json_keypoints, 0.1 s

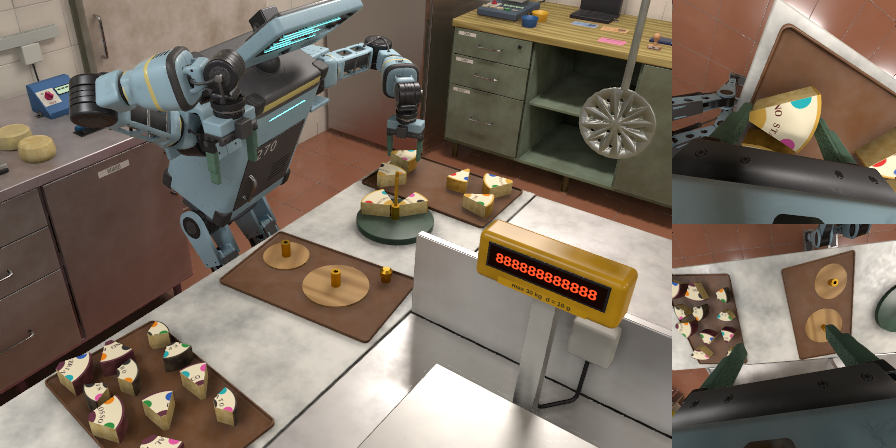R 320 -423 364, 0 0 -100, 0 100 0, 110. L 337 371 54, -1 0 -100, 99 13 -1, 85. Base. Camera 1150 -1347 1003, -45 71 -54, 85 53 -1
{"right": {"points": [319.3, -423.4, 484.1, 319.6, -488.4, 364.2, 319.5, -358.4, 364.1]}, "left": {"points": [337.2, 370.9, 174.2, 388.8, 377.6, 53.9, 284.2, 364.0, 54.5]}, "base": [0.0, 0.0, 0.000]}

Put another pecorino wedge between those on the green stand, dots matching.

{"right": {"points": [319.6, -423.9, 484.2, 319.9, -489.0, 364.2, 319.8, -359.0, 364.2]}, "left": {"points": [347.0, 349.9, 211.2, 394.8, 365.2, 91.0, 298.3, 333.9, 91.5]}, "base": [-0.1, -0.1, 0.000]}
